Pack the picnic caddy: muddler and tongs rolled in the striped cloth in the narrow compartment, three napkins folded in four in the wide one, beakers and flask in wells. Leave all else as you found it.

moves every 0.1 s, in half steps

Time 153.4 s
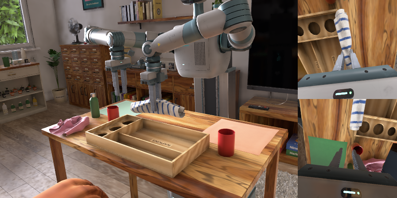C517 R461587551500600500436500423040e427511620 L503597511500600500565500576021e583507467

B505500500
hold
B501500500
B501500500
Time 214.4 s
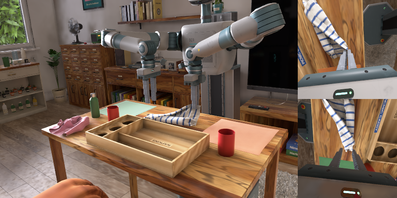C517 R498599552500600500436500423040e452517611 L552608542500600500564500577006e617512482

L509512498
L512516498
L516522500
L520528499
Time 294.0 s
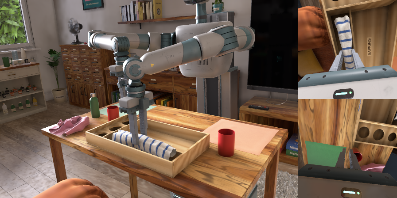C517 R466593547499600500436499423016e433517615 L486608457501600500565500576035e574527475

L504512499
L502516499
L500520497
L498520494
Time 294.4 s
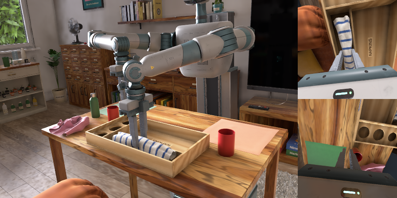C517 R466593547499600500436499423016e433517615 L486611457501600500565500576035e573528475

L496520493
L497518490
L497520490
L498520491
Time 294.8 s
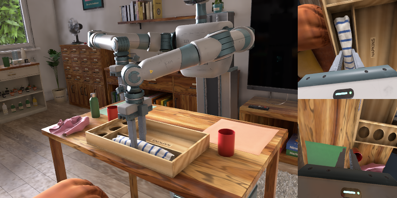C517 R466593547499600500436499423016e433517615 L485613455501600500565500576035e571531476

L499520496
L500518497
L502516499
L504512499
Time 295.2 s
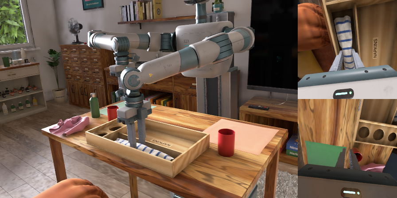C517 R466593547499600500436499423016e433517615 L484616454501600500565500576035e570533477

L506510501
L506506501
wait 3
L504504502
L505506503
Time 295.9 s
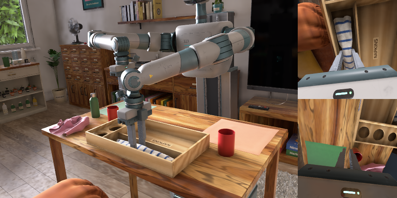C517 R466593547499600500436499423016e433517615 L484617454501600500565500576035e570534477

hold
L507506502
L507506502
hold
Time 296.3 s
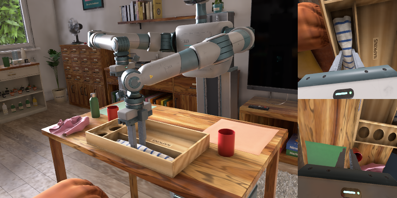C517 R466593547499600500436499423016e433517615 L485618455500600500565500576035e570534477

hold
hold
hold
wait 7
L504504502500500500510
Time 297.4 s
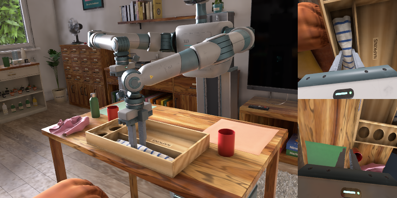C517 R466593547499600500436499423016e433517615 L485618455501600500565500576035e570534477

hold
hold
L504502499
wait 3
L503500500
L503498500e447490536
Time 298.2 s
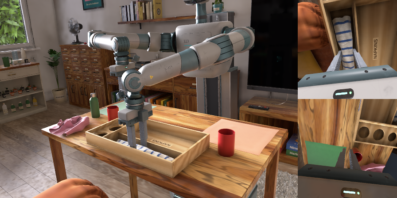C517 R466593547499600500436499423016e433517615 L485618455501600500565500576045e570534477

L503490500
L504484499
L506476501
L506470501
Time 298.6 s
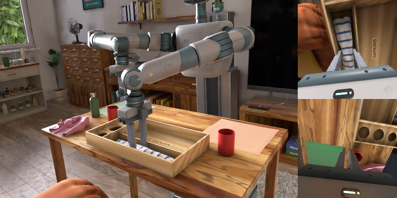C517 R466593547499600500436499423016e433517615 L485616455501600500565500576045e570532477

L506464501
L507460499
L512454495
L516446494
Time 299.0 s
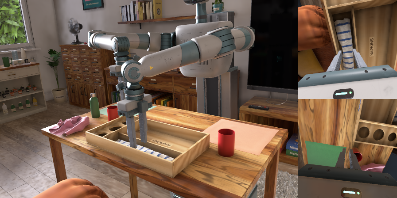C517 R466593547499600500436499423016e433517615 L485609455501600500565500576045e572528476

L521438491
L524436491e466452525
L522440492e465456527
L521448493e460462528
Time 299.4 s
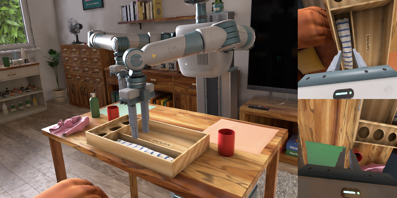C517 R466593547499600500436499423016e433517615 L488598454500600499565500576045e576521474

L515464496
L510478497
hold
hold
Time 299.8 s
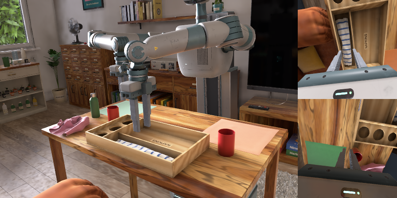C517 R466593547499600500436499423016e433517615 L490593453500600500565500576045e577519474

hold
hold
B499503500
B497514500
B493528500
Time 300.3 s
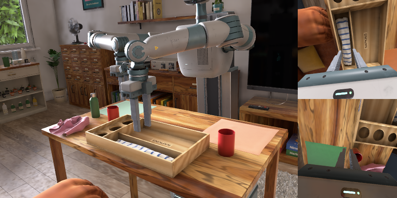C517 R467593546500600500436500423016e434517614 L491593452501600499565500576045e579519473

B490543500
B487553500
B486563500
L487504519 B488576494
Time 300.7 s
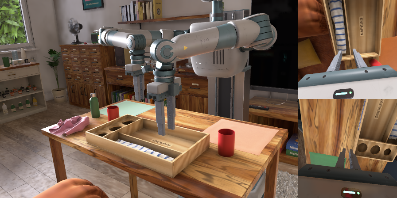C517 R489591533498600501439500421016e449518607 L515593440499600501562499578045e597519468

B493578482
B491559492
B491537502
L495504504500500500500 B493519504
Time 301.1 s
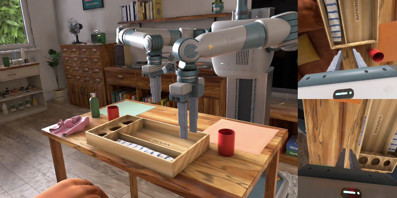C517 R506592527499600500436499423016e470520604 L529593433500600500565500576045e610519457

hold
hold
hold
hold
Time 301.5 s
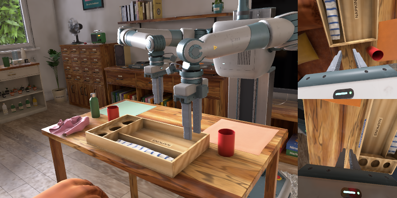C517 R507593526500600500436500423016e471520603 L530593433501600500565500576045e612519457

hold
L506500498
hold
hold
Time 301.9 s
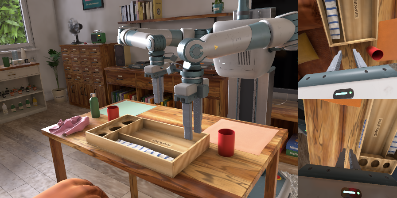C517 R507593526499600500436500423016e471520602 L531593432500600500565500576045e612519457

hold
hold
hold
R507500499500500500514 L507500505500500500497
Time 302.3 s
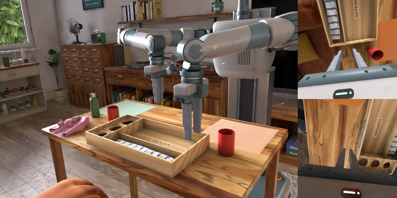C517 R507593526500600500436500423016e471520603 L531593432500600500565500576045e612519457

R515500496 L512498511
R532500489 L525492521500500500497
R550500482 L541486534
R572498471 L558480548501500502497
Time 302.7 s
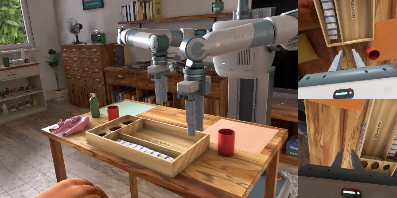C517 R512593524500600500436500423030e472520599 L534592436500600500565500576036e616517455

R587498464 L571478561e575456472
R597500461 L580478569501498502497
R599502462 L587482568
R597506467e533486421 L593488563502498499497
